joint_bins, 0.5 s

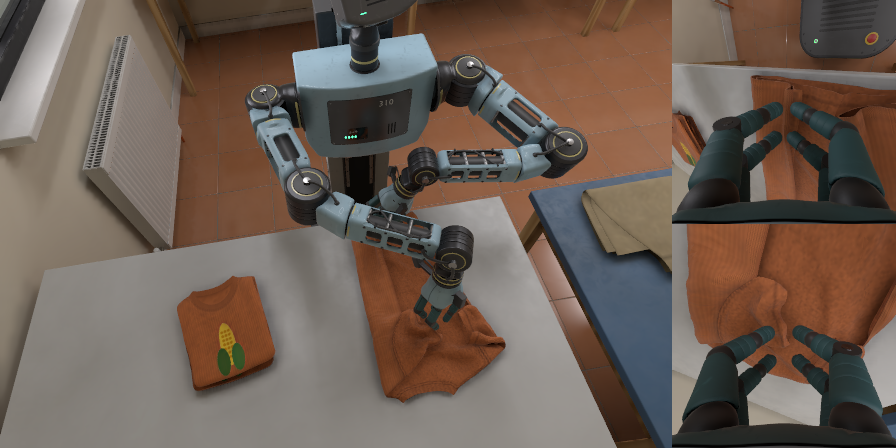R joints 89 -8 -94 56 77 -85 -52, 552 69 867, 24 -9 -97, -44 88 -19, 18, tips 19 -17 131, 19 17 131, -19 17 131, -19 -17 131. L joints 75 42 -90 141 71 -66 9, 271 -5 854, 0 -45 -89, 1 89 -45, 7, tips 19 14 130, 19 -9 130, -19 -10 130, -19 11 130. Torso joints 617. Base. Camera 829 -141 1753, -53 2 -84, 14 99 -6

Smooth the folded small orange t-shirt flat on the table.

128 129 128 129 128 128 129 40 128 128 128 128 128 128 128 128 128 128 128 128 128 127 129 127 129 127 128 49 128 132 129 128 121 129 128 120 129 128 134 129 128 128 128 128
